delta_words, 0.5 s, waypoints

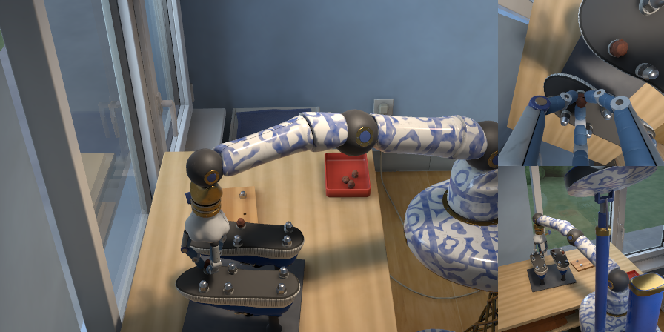R -149 1101 1121, -7 100 -2, 99 6 -9, 12, tips 0 -14 146, 12 8 146, -13 6 146. Base. Camera 1278, -3 60 80, 100 6 0

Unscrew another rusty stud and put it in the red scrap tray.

R up 1 ccw 1 close 12t500508496i491492495m511496495 B500500500
